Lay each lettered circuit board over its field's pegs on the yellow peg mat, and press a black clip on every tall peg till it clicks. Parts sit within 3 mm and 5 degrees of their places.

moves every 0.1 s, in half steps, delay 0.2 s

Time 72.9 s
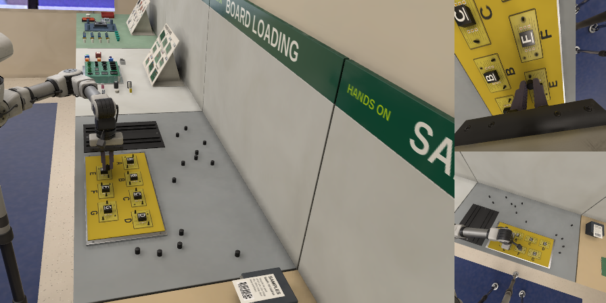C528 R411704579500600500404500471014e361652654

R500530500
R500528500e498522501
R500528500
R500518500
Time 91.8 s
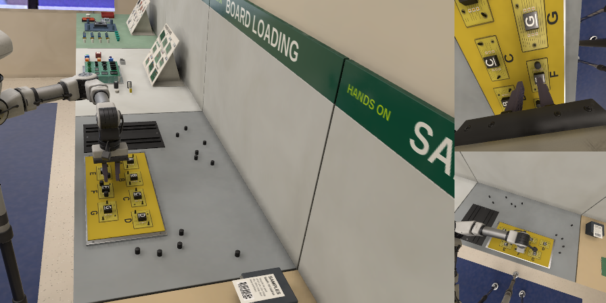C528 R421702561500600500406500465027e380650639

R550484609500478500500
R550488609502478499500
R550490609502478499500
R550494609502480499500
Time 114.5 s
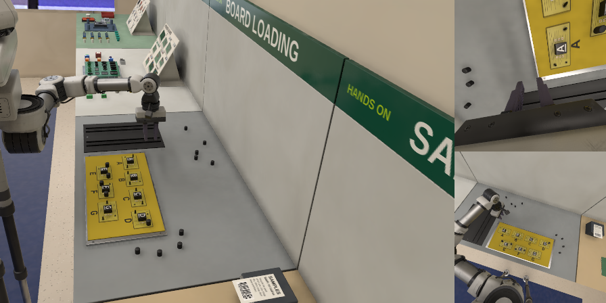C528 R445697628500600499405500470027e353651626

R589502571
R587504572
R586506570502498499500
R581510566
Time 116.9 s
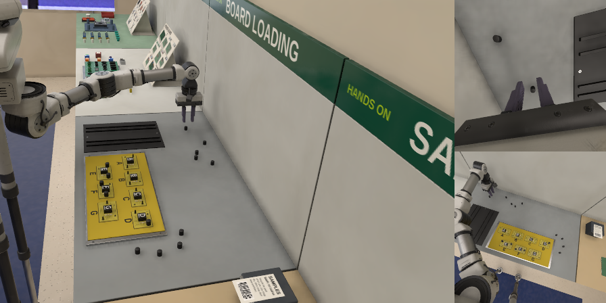C528 R475701685500600500404500470027e395648644

B500525498
B500518499
B500510499
hold
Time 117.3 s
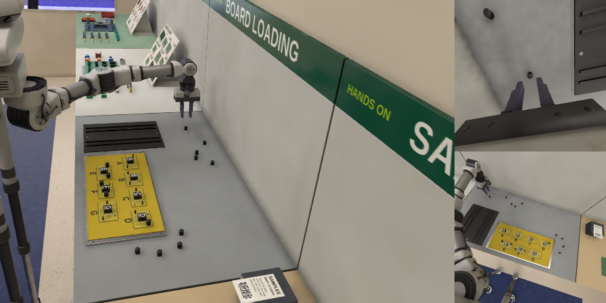C528 R472701696500600500404500471027e391648656

hold
hold
hold
hold
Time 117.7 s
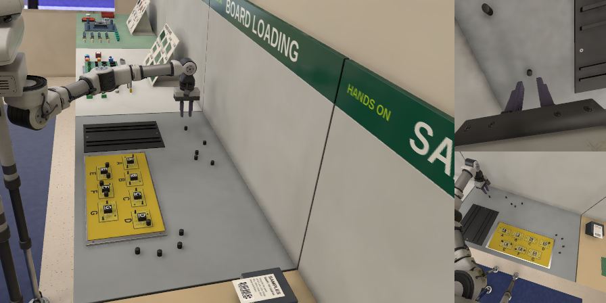C528 R472700696500600500404500471027e391648658

R502512499
R503528497
R503558497
R504576499500498500500
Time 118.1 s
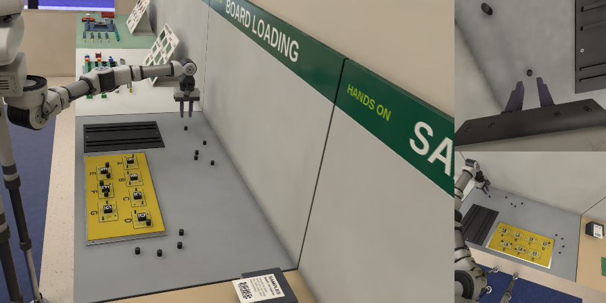C528 R472702696500600500404500471027e391649658

R502566499
R500542500
R500518500
hold
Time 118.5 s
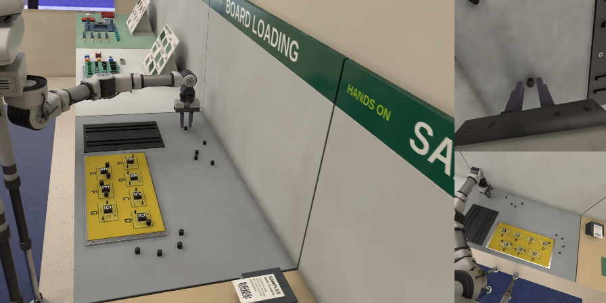C528 R473715696500600500404500470027e391655658

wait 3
R500498500500500500473
hold
R500500500
hold
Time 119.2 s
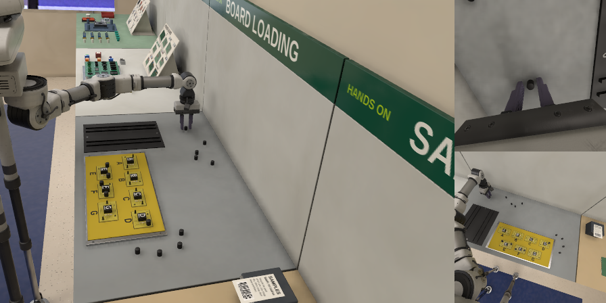C528 R473716696500600500404500470027e391656658

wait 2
R500498500
R500484500
R499466496
R485452478
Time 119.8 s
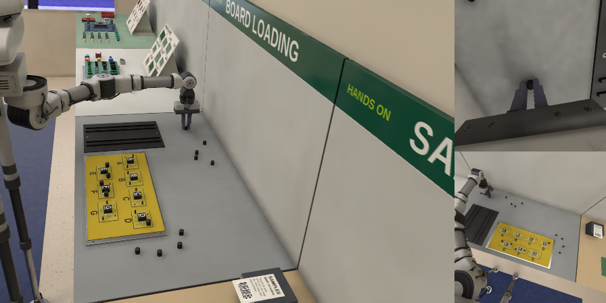C528 R473716696500600500404500470014e391656658

R470452454
R453458428
R445470412
R440478403
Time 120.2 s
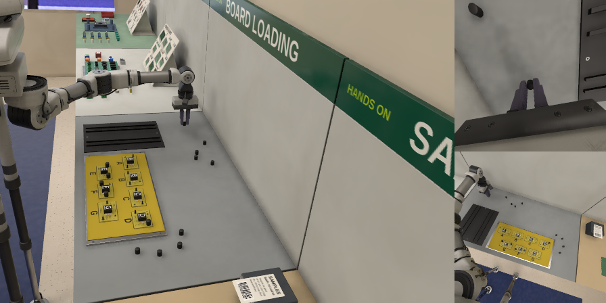C528 R470708692500600501404500470014e385652661

R437484402
R437488402
R439492401
R438494399e447508507
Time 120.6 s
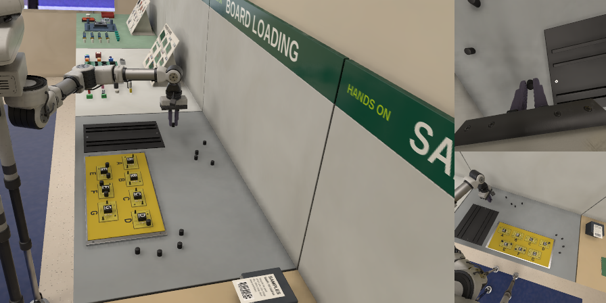C528 R458703673501600501404501470014e368650666

R438498399
R438500399
R439502401
R439504401499502503500
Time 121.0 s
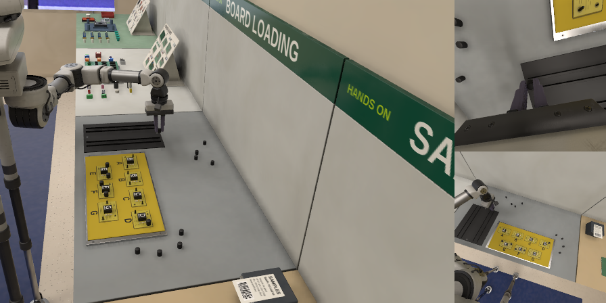C528 R446701653501600501404501470014e357651667

R439508401
R445512412
R455514427
R469514447
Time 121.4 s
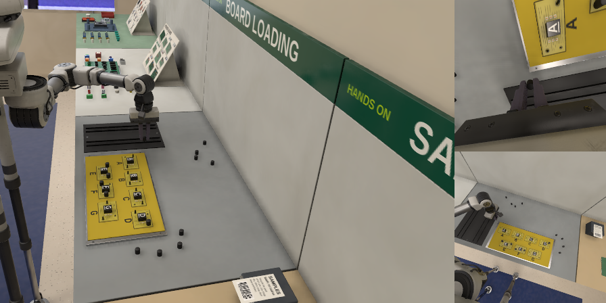C528 R433702633500600501404500471014e351651667

R481514467
R490508485
R496504495
hold
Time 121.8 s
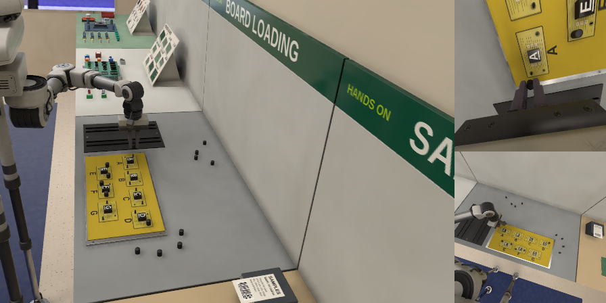C528 R426704621500600500404500471014e350652667

hold
hold
R500514496
R502526493
R502532495e504524499
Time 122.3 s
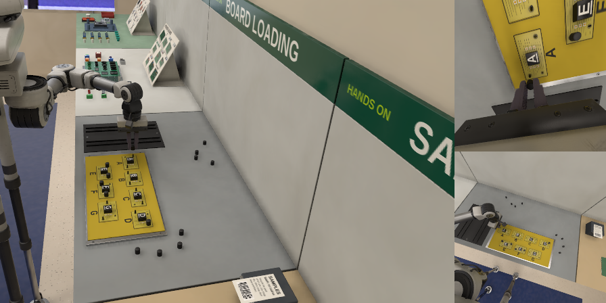C528 R426705620500600500404500471014e349653667

R502530499
R500530500
R500528500
R500516500
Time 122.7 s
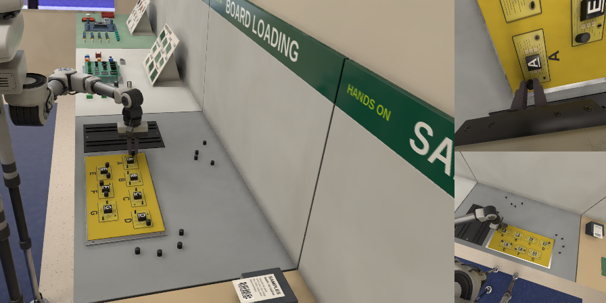C528 R426711620499600500404499471014e350656667

R500512500
R500504500
R500496500
R499494498
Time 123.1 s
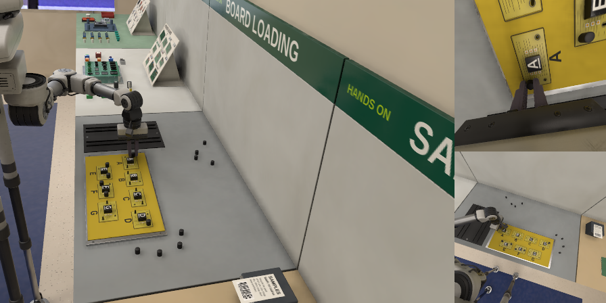C528 R426713620500600500404500471014e350658667

hold
hold
R500494500500500500514
hold
hold
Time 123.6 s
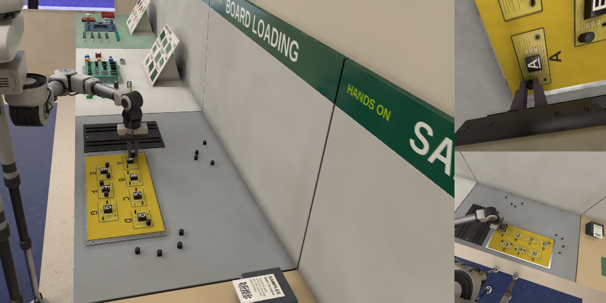C528 R426713620500600500404500471014e350657667

hold
R500500500
hold
R500490500
R500474500
